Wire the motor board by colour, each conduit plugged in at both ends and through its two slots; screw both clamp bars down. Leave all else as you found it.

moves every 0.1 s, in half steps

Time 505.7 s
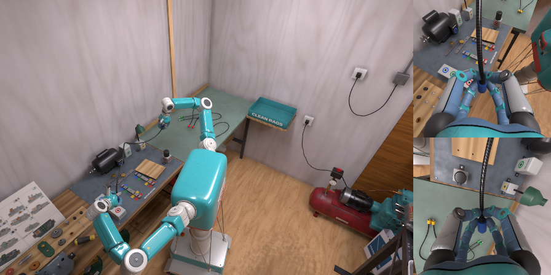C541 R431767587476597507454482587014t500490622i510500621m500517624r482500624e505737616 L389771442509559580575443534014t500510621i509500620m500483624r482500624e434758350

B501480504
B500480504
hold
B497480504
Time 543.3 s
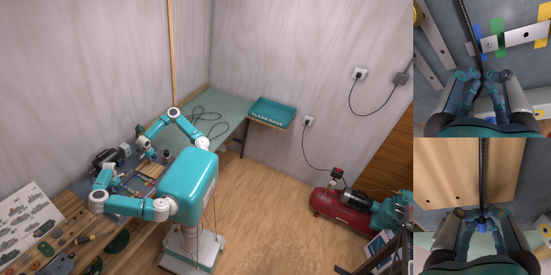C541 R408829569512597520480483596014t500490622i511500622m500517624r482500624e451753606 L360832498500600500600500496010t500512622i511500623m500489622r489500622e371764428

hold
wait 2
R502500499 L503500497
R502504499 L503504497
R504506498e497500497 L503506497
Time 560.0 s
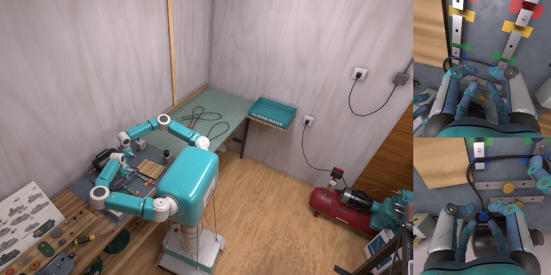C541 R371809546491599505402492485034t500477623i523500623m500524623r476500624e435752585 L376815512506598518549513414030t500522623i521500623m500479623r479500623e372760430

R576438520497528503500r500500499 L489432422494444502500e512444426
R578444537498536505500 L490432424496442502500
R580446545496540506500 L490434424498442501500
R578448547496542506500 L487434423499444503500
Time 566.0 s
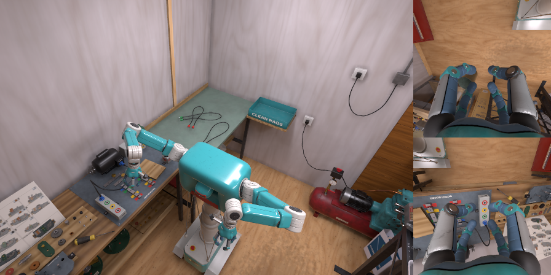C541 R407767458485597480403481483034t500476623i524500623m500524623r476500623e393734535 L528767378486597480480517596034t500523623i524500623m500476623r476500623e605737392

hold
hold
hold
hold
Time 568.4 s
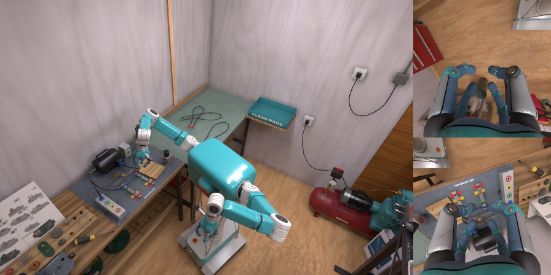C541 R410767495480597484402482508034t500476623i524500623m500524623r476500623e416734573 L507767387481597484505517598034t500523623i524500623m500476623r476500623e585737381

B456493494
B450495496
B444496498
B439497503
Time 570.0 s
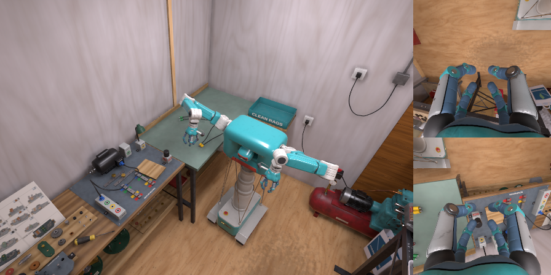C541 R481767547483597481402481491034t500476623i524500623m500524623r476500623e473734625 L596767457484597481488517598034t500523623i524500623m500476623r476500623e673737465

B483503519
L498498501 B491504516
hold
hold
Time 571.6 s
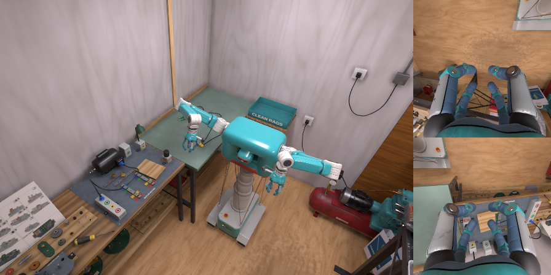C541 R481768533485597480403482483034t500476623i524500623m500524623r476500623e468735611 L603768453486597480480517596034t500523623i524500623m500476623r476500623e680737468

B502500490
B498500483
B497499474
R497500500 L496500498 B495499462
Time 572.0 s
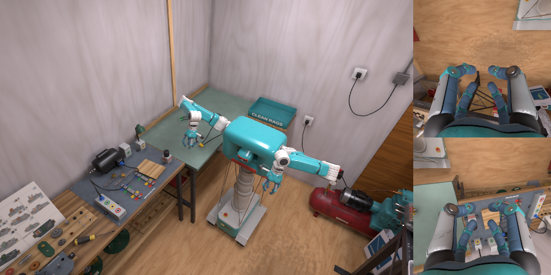C541 R480767542484597481402481490034t500476623i524500623m500524623r476500623e470734618 L596767454485597481486517598034t500523623i524500623m500476623r476500623e674737464

B493498451
R501496504 L500496503 B492497445
B492495437
B491494427
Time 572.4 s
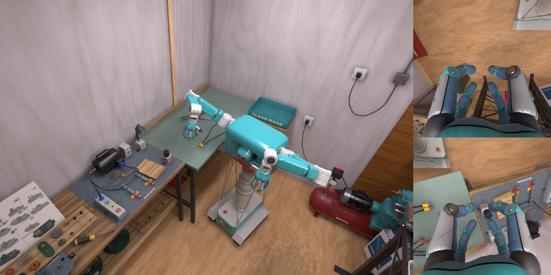C541 R479767564481597484402481506034t500476623i524500623m500524623r476500623e481735639 L579767458482597483502517598034t500523623i524500623m500476623r476500623e659737455

R499500501 B491492419
L502498501 B490490416
L499498502 B490488414
B491486409
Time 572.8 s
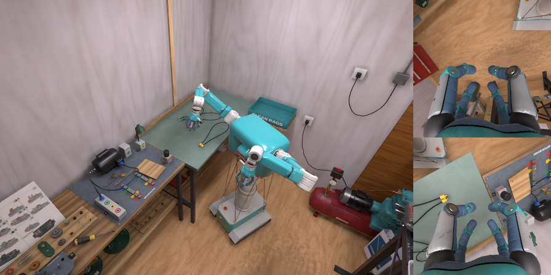C541 R482767587478597487404481523034t500476623i524500623m500524623r476500623e500735663 L562767465479597487520517596034t500523623i524500623m500476623r476500623e637737447

R501496503 B492485409
R499498502 B493483414
B495481421
B496479431
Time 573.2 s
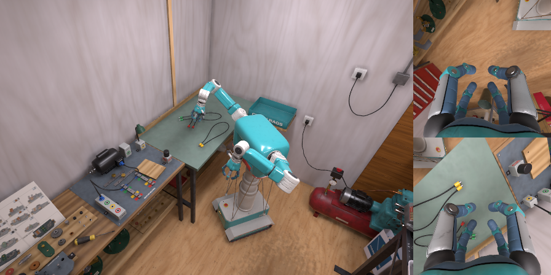C541 R491767616476597493412481544034t500476623i524500623m500524623r476500623e524735684 L540767479476597492542517589034t500523623i524500623m500476623r476500623e612737444

B497477445
R501498498 B499476458
B500474473
R499498498 L500498498
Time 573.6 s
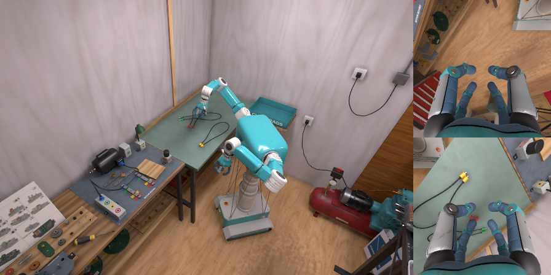C541 R496767627475597495417481553034t500476623i524500623m500524623r476500623e538735693 L530767486476597495551517585034t500523623i524500623m500476623r476500623e596737444

R501496496
hold
hold
hold
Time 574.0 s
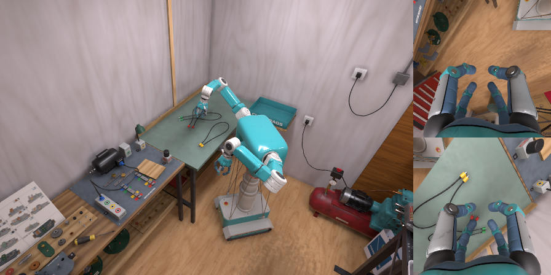C541 R496767627475597495418481553034t500476623i524500623m500524623r476500623e538735693 L531767486476597495551517584034t500523623i524500623m500476623r476500623e596737444

hold
hold
R502498500
hold
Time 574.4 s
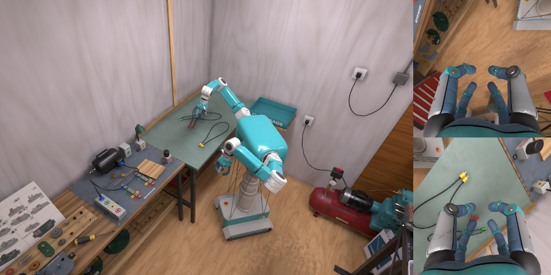C541 R496767626475597495417481553034t500476623i524500623m500524623r476500623e538735692 L531767485476597495551517585034t500523623i524500623m500476623r476500623e596737444

hold
B500500500
hold
hold
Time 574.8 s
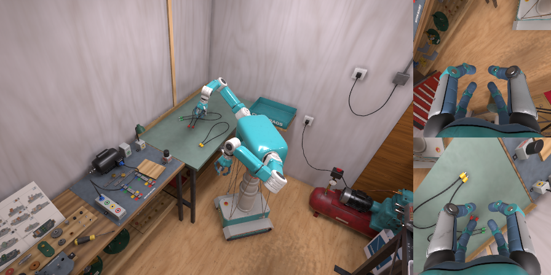C541 R496767626475597495417481553034t500476623i524500623m500524623r476500623e537735692 L531767485476597495550517585034t500523623i524500623m500476623r476500623e596737444

hold
hold
R481516535504482499500
R463534569509462498500
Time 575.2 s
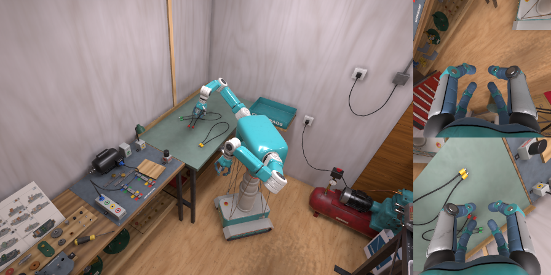C541 R493770631476597495412481544034t500476623i524500623m500524623r476500623e538736694 L531767485476597495550517585034t500523623i524500623m500476623r476500623e596737444

R455542586509456498500
R453540583510456500500
R455538578511456498500
R456540580511456498500
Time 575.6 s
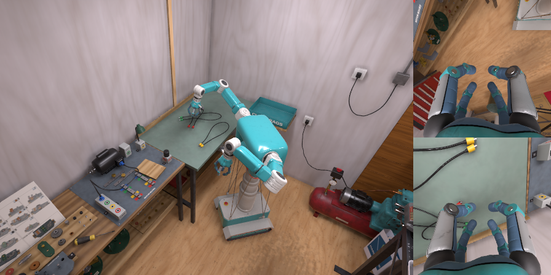C541 R483779649480598495403481512034t500476623i524500623m500524623r476500623e542744702 L531767485476597495550517585034t500523623i524500623m500476623r476500623e596737444

R454542582510456500500
R454540582511456498500
R456538580511456498500e504510507
R456540580510454500500
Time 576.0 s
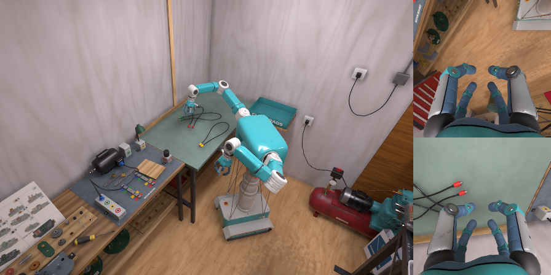C541 R474788665483598496403483482034t500476623i524500623m500524623r476500623e544748705 L531767485476597495550517585034t500523623i524500623m500476623r476500623e596737444

R456538580508454500500
R454540580509456498500
R454540580509456498500
R455540578509454498500 L500498500
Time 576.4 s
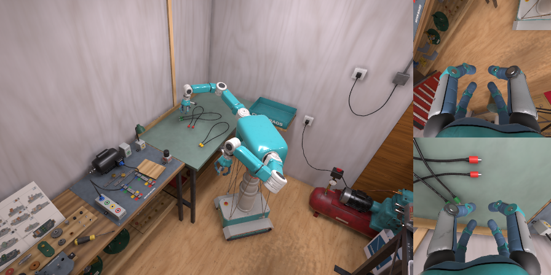C541 R464797683486599496415486450034t500476623i524500623m500524623r476500623e541752705 L531767485476597495550517585034t500523623i524500623m500476623r476500623e596737444

R454540580508454500500
R454540580506456499500
R460542575506458499500
R464544565508462500500
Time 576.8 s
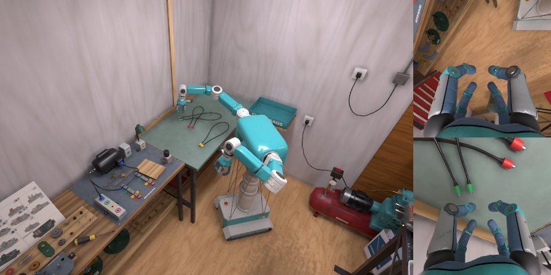C541 R454807700489599496436490424034t500476623i524500623m500524623r476500623e532758700 L531767485476597495550517585034t500523623i524500623m500476623r476500623e596737444

R474546547506474499500
R484548531504484499500
R492550515502492500500e488518491
R499548504e498516501
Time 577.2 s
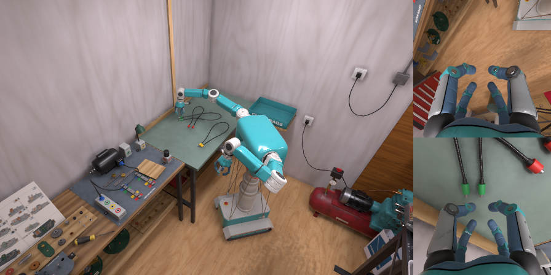C541 R450820708491600498447493415034t500476623i524500623m500524623r476500623e526764696 L531767485476597495550517585034t500523623i524500623m500476623r476500623e596737444

R502528500e501512504
R502510500
R500500500
hold
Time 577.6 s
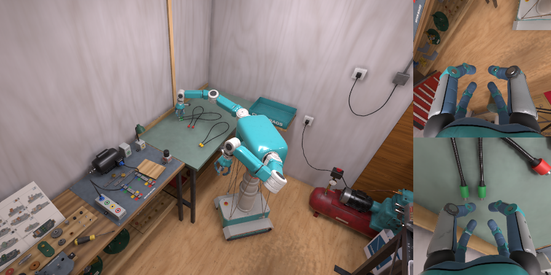C541 R450823708490600498447493415034t500476623i524500623m500524623r476500623e526765696 L531767485476597495550517585034t500523623i524500623m500476623r476500623e596737444

hold
hold
R516510504
R532524505
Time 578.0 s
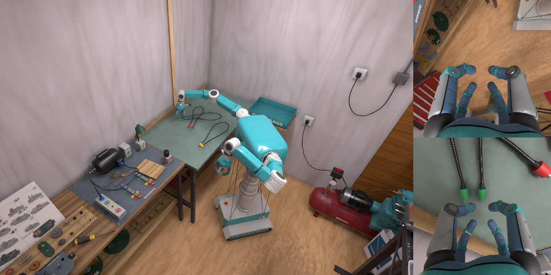C541 R452825708490600498447493415034t500476623i524500623m500524623r476500623e527765697 L530767485476597495550517585034t500523623i524500623m500476623r476500623e596737444

R535530506 L504496501
R534528506
R532528505
R529528507
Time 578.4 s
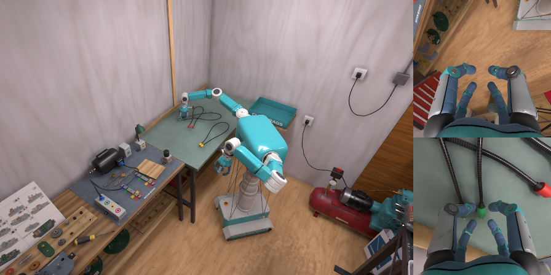C541 R459832709490600498447493415034t500476623i524500623m500524623r476500623e534765704 L531767485476597495551517585034t500523623i524500623m500476623r476500623e596737444

R519528507
R510526502 L502498500
R504522499
R502514500
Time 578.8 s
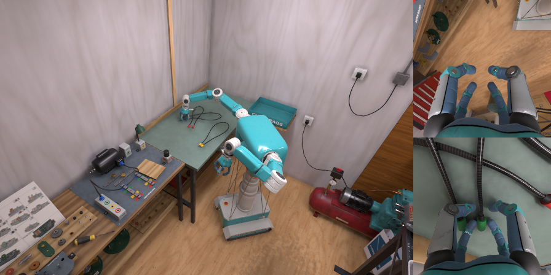C541 R461838710490600498447493415034t500476623i524500623m500524623r476500623e536767706 L531767485476597495551517585034t500523623i524500623m500476623r476500623e596737444

R500508500
R500502500
R500502500
hold
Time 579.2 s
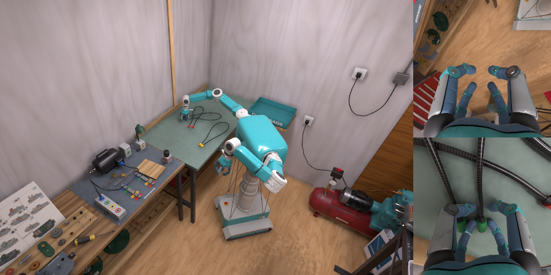C541 R461838710490600498447493415034t500477623i524500623m500524623r476500623e536767705 L531767485476597495550517585034t500523623i524500623m500476623r476500623e596737444

hold
Rt500508500i492500500m500492500r507500500
R500504500t500512500i488500500m500488500r511500500
Rt500512500i488500500m500488500r511500500
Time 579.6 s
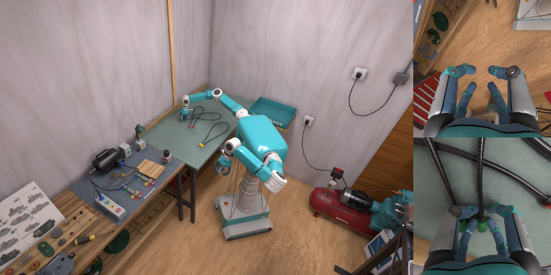C541 R461839710490599498447493415021t500485623i517500623m500520624r480500624e536767705 L531767485476597495550517585034t500523623i524500623m500476623r476500623e596737444

Rt500503499i495500498m500494497r505500498
Rt500513493i481500489m500476487r523500488
Rt500521486i471500479m500464476r535500477
Rt500523485i469500477m500461473r537500474
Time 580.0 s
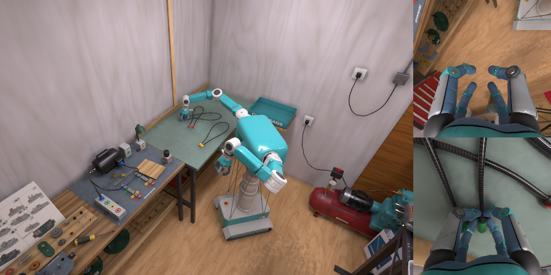C541 R461839710490599498447493415014t500490621i511500621m500518624r482500623e536768705 L531767485476597495550517585034t500523623i524500623m500476623r476500623e596737444

hold
Rr536500475
Rm500463473
hold
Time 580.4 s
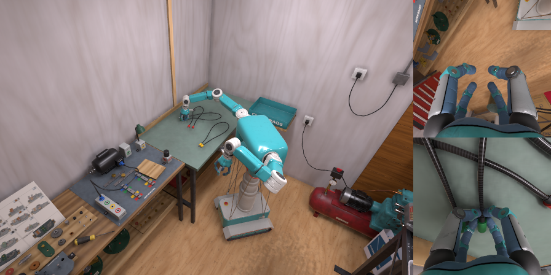C541 R461839710490599498447492415014t500490621i511500621m500517624r482500623e536768705 L531767485476597495550517585034t500523623i524500623m500476623r476500623e596737444

hold
R504478501502500500500
R509452504501504502500
R522426511504518511500
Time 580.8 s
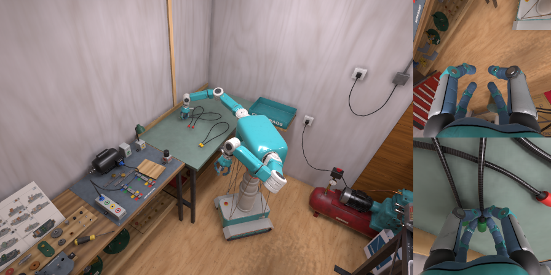C541 R462833711488599499445492417014t500490621i511500621m500517624r482500623e538765707 L531767485476597495551517585034t500523623i524500623m500476623r476500623e596737444

R535410518507534522500
R545398525510544529500
R551392527509548533500
R549392526506548536500
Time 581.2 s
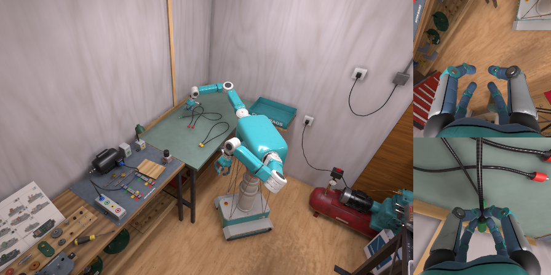C541 R470813716470595512426484435014t500490621i511500621m500517624r482500623e558755715 L531767485476597495551517585034t500523623i524500623m500476623r476500623e596737444

R549390528503548540500
R547390528501548541500
R547390526498546543500e586494510
R545390525496542544500
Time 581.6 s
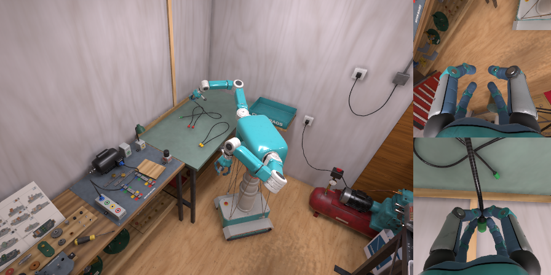C541 R480786722446579530417455467014t500490621i511500621m500517624r482500623e578751718 L531767485476597495551517585034t500523623i524500623m500476623r476500623e596737444

R545392525493540548500
R545390525493536548500
R543388525492530550500e562512498
R540388524492522550500e554518498
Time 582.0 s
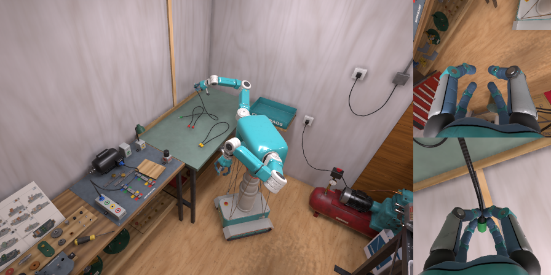C541 R490761728429557542434425489014t500490621i511500621m500517624r482500623e594752718 L531767485476597495551517585034t500523623i524500623m500476623r476500623e596737444

R536386523493514548500e546518498
R534382520498504545500e535518498
R532380520502498546500
R530380520502496546500
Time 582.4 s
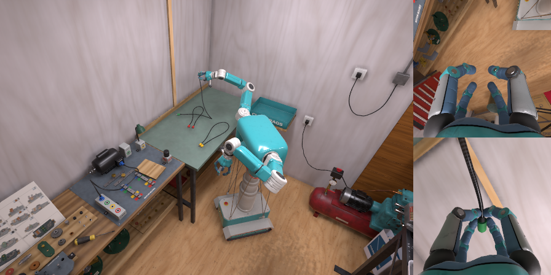C541 R496735733415530543464407492014t500490621i511500621m500517624r482500623e602756717 L531767485476597495551517585034t500523623i524500623m500476623r476500623e596737444

R527380517499494547500
R525378514497492549500
R522378513492492550500e486516507
R516380510490492553500e475512509
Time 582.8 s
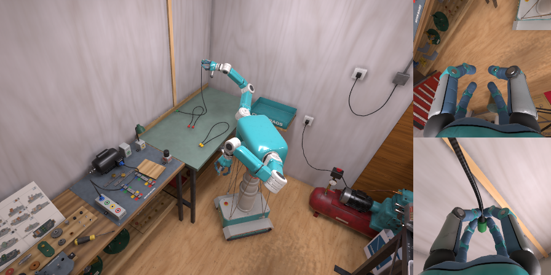C541 R501707736407498537501400495014t500490621i510500621m500517624r482500623e602759718 L531767485476597495551517585034t500523623i524500623m500476623r476500623e596737444

R512378509487490556500e467506509
R511378507482488557500e457500508
R509378506480488559500e449494506
R505378503480488559500e444486503
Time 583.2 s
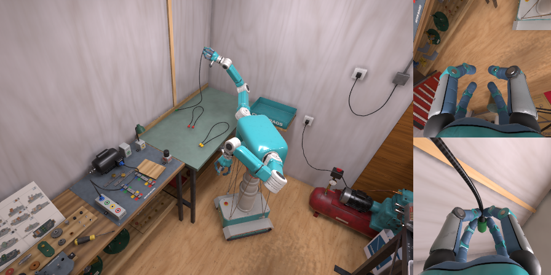C541 R503680737413462532543410511014t500490621i510500621m500517624r482500623e593759720 L531767485476597495551517585034t500523623i524500623m500476623r476500623e596737444

R505384503481488555500e438480500
R505402503486492542500e439478496
R504420501490494526500
R502438500495496513500
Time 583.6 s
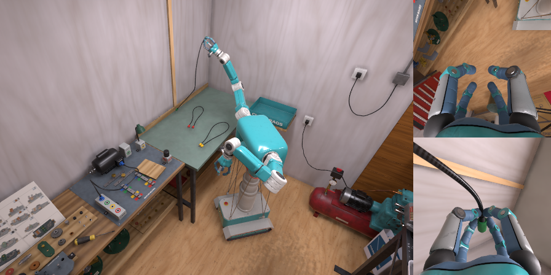C541 R504659737424443532564427522014t500490621i510500621m500517624r482500623e580754719 L531767485476597495550517585034t500523623i524500623m500476623r476500623e596737444

R502450500499500506500
R504456501
R502460500
R502466500
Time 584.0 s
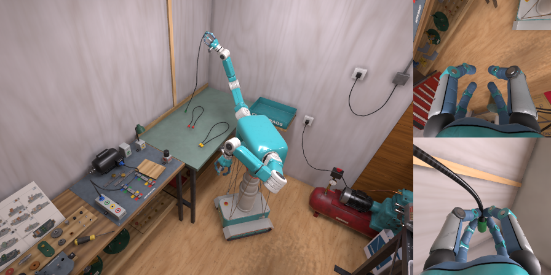C541 R504652737425442532565428522014t500490621i510500621m500517624r482500623e572749716 L531767485476597495551517585034t500523623i524500623m500476623r476500623e596737444

R502472500
R502476500
R502480500
R502480500
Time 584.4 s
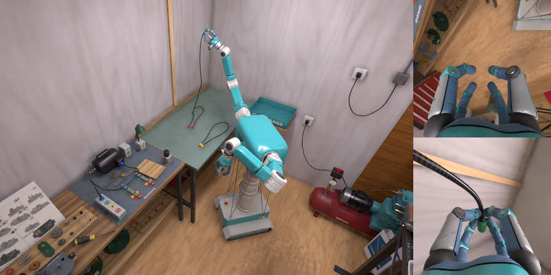C541 R504646738425442532565428522014t500490621i510500621m500517624r482500623e567745714 L531767485476597495551517585034t500523623i524500623m500476623r476500623e596737444

R502480499
R502482500
R502480500
R502474500
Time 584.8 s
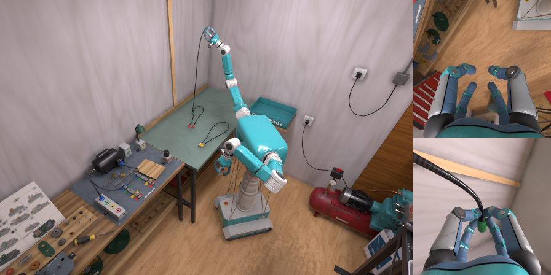C541 R504642738425442532565428522014t500490621i510500621m500517624r482500623e564742712 L531767486476597495551517585034t500523623i524500623m500476623r476500623e596737444

R502468499
R504456501
R504446501
R502440500
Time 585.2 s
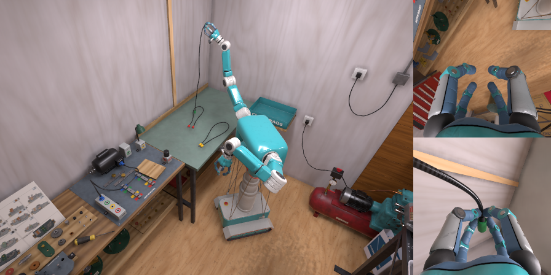C541 R504634738425442532565427522014t500490621i510500622m500517624r482500623e558734705 L531767486476597495551517585034t500523623i524500623m500476623r476500623e596737444

R502440500500502502500
R504462499
hold
hold
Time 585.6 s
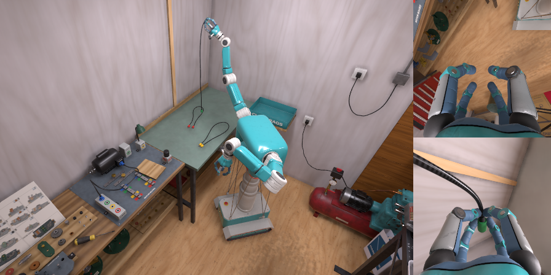C541 R504627737425442532566428522014t500490621i510500622m500517624r482500623e556725698 L531767485476597495551517585034t500523623i524500623m500476623r476500623e596737444

R501498502
hold
hold
hold
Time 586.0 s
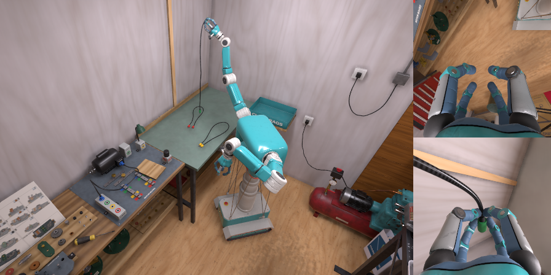C541 R504627737425442533566428522014t500490621i510500622m500517624r482500623e556725698 L531767485476597495551517585034t500523623i524500623m500476623r476500623e596737444

hold
hold
hold
hold
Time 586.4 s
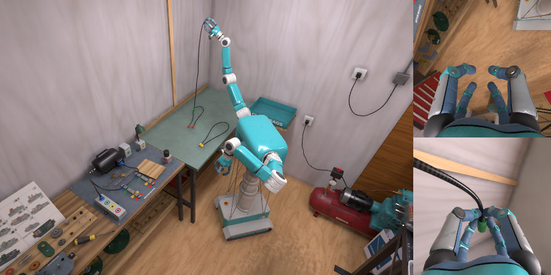C541 R504627737425442533566428522014t500490621i510500622m500517624r482500623e556725698 L531767485476597495551517585034t500523623i524500623m500476623r476500623e596737444

hold
hold
hold
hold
